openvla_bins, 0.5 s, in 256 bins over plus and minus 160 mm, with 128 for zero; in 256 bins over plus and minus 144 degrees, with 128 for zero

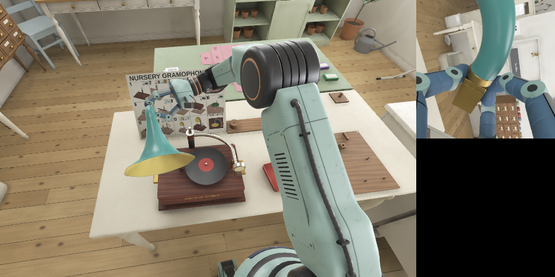R -192 -104 629, -90 42 -11, -39 -89 -24, 13, tips 0 -27 145, 3 7 142, -5 7 142. Base. Head -8 54. Camera 759, 0 -59 -81

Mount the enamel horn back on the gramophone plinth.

212 142 169 93 138 130 68 128 128 128 128 128 128 128 128 129 128 128 128 128 128
